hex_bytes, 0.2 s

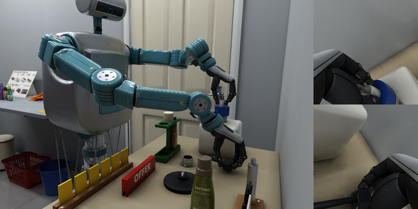R 230 304 655, 0 100 0, 100 0 -4, 24, tips 15 25 124, 22 63 125, 5 64 125. L 253 131 825, 0 100 0, -97 0 24, 14, tips 16 -29 124, 22 -59 126, 3 -58 125. Base. Camera 333, 0 17 98, 100 -1 0

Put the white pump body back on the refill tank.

7FF7FF7EE800800800E9D800800800800800800800800800800800800800800800FF3800800800800800800800800800800800800
